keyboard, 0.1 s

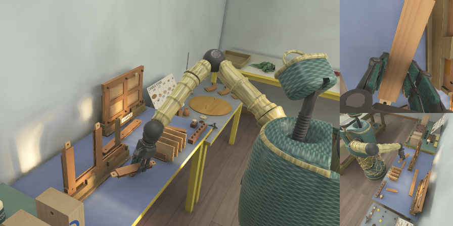R -73 910 1175, -25 96 12, -59 -25 77, 41. Base. Camera 995, 4 46 89, 100 -8 0

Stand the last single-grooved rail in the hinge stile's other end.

> a1 r8 w4 e3 j3 x14
